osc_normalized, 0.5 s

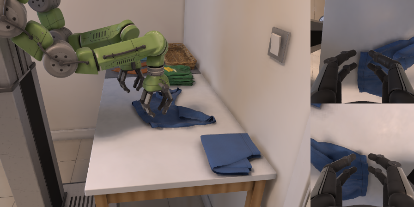R 415 -104 864, 1 0 -100, -95 -31 -1, 28, tips 19 -22 146, 18 22 146, -18 22 147, -18 -22 146. L 331 133 863, 0 1 -100, 95 31 0, 28, tips 19 22 147, 18 -22 147, -18 -22 147, -18 22 147. Base. Camera 308 -971 1336, 11 89 -45, 99 -12 -1

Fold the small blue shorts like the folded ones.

[-0.007, 0.001, -0.041, 0.000, 0.000, 0.000, 0.56, 0.000, 0.000, 0.000, 0.000, 0.000, 0.000, 0.000, 0.000, 0.000, 0.000, 0.000, 0.000, -0.001, -0.002, -0.039, 0.000, 0.000, 0.000, 0.55, 0.000, 0.000, 0.000, 0.000, 0.000, 0.000, 0.000, 0.000, 0.000, 0.000, 0.000, 0.000, 0.000, 0.000, 0.000]
